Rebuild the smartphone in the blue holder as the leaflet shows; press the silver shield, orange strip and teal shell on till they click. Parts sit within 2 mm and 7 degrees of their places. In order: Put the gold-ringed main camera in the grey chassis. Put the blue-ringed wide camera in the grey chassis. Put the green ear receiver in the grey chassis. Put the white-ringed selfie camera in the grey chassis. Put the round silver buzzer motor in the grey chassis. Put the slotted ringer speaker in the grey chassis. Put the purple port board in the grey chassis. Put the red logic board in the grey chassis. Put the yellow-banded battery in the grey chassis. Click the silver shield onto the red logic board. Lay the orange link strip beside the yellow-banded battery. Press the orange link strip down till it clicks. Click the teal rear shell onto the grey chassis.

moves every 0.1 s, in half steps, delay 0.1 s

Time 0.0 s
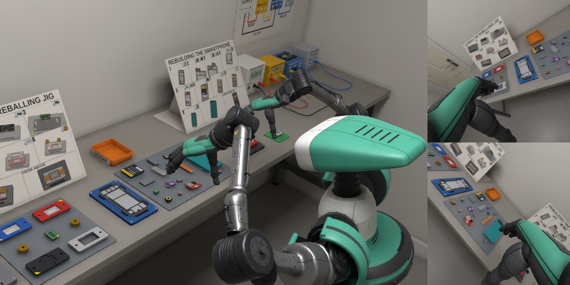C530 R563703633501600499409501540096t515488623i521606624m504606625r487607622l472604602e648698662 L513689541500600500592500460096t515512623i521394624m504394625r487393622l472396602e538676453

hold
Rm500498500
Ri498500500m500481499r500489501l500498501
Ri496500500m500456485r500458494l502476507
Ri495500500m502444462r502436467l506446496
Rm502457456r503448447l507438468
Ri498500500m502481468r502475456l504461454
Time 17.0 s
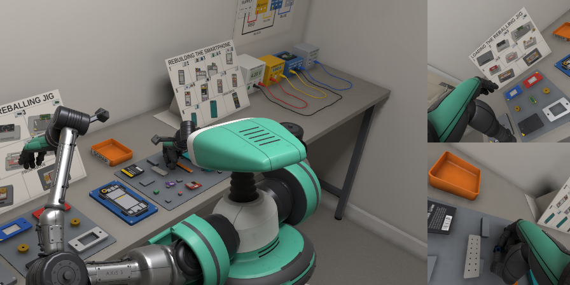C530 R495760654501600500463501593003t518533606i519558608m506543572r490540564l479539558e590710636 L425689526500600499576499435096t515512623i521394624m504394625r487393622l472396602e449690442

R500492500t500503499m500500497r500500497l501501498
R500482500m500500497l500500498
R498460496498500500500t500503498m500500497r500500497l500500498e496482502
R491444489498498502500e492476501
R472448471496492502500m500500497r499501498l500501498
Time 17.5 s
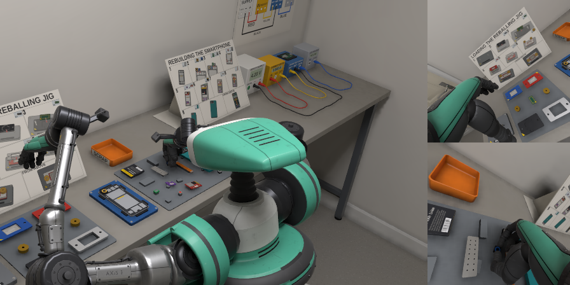C530 R495754654501600499463501593002t518533607i519558608m506543568r491540560l479540555e589707637 L425689526500600499576499435096t515512623i521394624m504394625r487393622l472396602e449691442

R454460452494486501500
R439480436490482501500
R430492428488480501500m500501499r500501499l500501499
R426500425488478503500e436494496
R426500423490478505500
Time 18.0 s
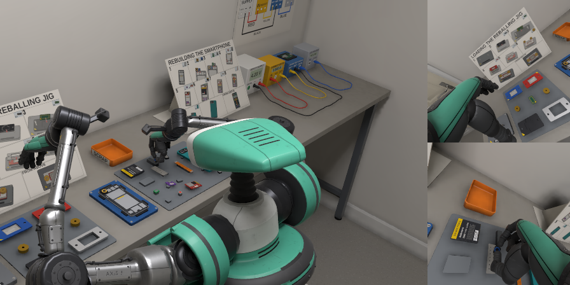C530 R478748637500600490448509585003t518533607i519558608m506544565r490542558l478541553e575705637 L425689526500600499576499435096t515512623i521394624m504394625r487393622l472396602e449690442

R428498424490478505500
R428500424488478505500
R426500423488478505500
R428500425490480505500e435502482
R434504430489482507500e443502481
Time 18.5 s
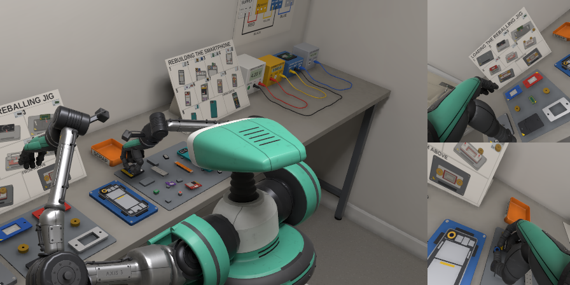C530 R461747618500598481433514573003t518533607i519558608m506544565r490542558l478541553e558706633 L425689526500600499576499435096t515512623i521394624m504394625r487393622l472396602e449690442

R443510441491484507500
R463520461494488503500
R482530480
R495526494
R498516498500500502500
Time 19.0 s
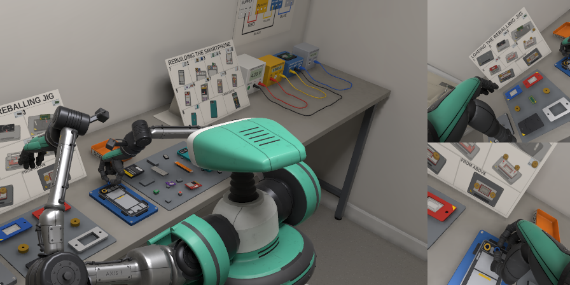C530 R450753606499597475426516565003t518533607i519558608m506544565r490542558l478541553e550709630 L425689526500600499576499435096t515512623i521394624m504394625r487393622l472396602e449690442

hold
hold
hold
hold
R502500502496500504500
R502500502492502505500
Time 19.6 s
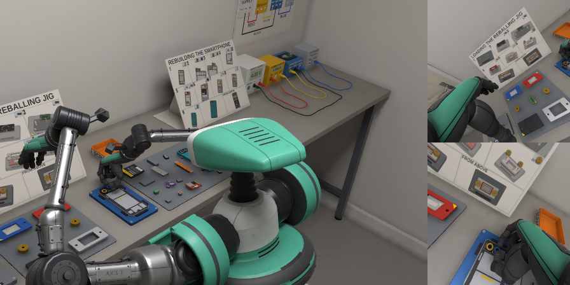C530 R450754606498597475425515565003t518533607i519558608m506544565r490542558l478541553e551710630 L425689526500600499576499435096t515512623i521394624m504394625r487393622l472396602e449690442

R502504504485504507500
R502506504483504509500
R502510504487502507500
R500512502
R500512500498500500500
